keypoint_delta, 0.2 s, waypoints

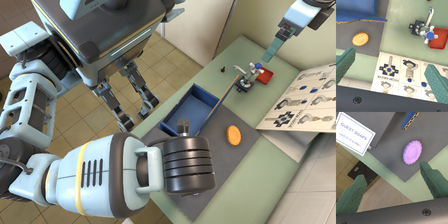R 45 466 51, 4 100 5, 98 -5 21, 85. L 303 333 361, 0 100 0, 69 0 72, 110. Base. Camera 672, 3 90 43, 100 -3 0

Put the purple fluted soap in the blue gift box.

R531543486493497512498503470 L500500500 B500500500
